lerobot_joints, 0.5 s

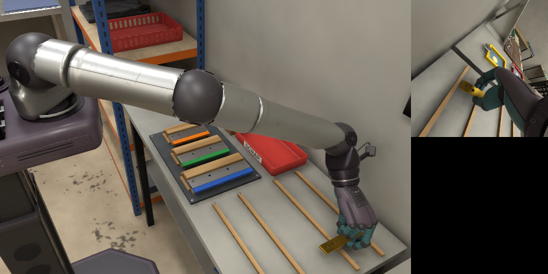R joints 47 92 51 38 81 -67 -93, 597 -450 883, -14 2 -99, 2 -100 -2, 20, tips 15 30 125, 24 64 125, 7 65 125, -10 41 57, -21 40 52. Torso joints 838. Base. Camera 76 -731 1552, 36 71 -61, 89 -46 0
{"j1.pos": 46.9, "j2.pos": 92.2, "j3.pos": 51.1, "j4.pos": 37.7, "j5.pos": 81.4, "j6.pos": -66.9, "j7.pos": -92.5, "grip.pos": 20, "thumb_x.pos": 14.6, "thumb_y.pos": 29.6, "thumb_z.pos": 124.7, "index_x.pos": 24.2, "index_y.pos": 63.7, "index_z.pos": 125.4, "middle_x.pos": 6.7, "middle_y.pos": 64.6, "middle_z.pos": 125.0, "ring_x.pos": -9.6, "ring_y.pos": 41.0, "ring_z.pos": 57.1, "little_x.pos": -21.1, "little_y.pos": 39.9, "little_z.pos": 52.0, "t1.pos": 837.9, "forward.pos": 0.0, "left.pos": 0.0, "turn_left.pos": 0.0}

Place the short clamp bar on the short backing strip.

{"j1.pos": 52.5, "j2.pos": 81.2, "j3.pos": 53.3, "j4.pos": 68.5, "j5.pos": 79.4, "j6.pos": -73.6, "j7.pos": -72.2, "grip.pos": 5, "thumb_x.pos": 16.9, "thumb_y.pos": 45.2, "thumb_z.pos": 119.7, "index_x.pos": 22.9, "index_y.pos": 55.4, "index_z.pos": 122.8, "middle_x.pos": 6.2, "middle_y.pos": 58.4, "middle_z.pos": 122.8, "ring_x.pos": -10.2, "ring_y.pos": 43.5, "ring_z.pos": 55.7, "little_x.pos": -21.1, "little_y.pos": 40.9, "little_z.pos": 51.2, "t1.pos": 838.6, "forward.pos": 0.0, "left.pos": 0.0, "turn_left.pos": 0.0}
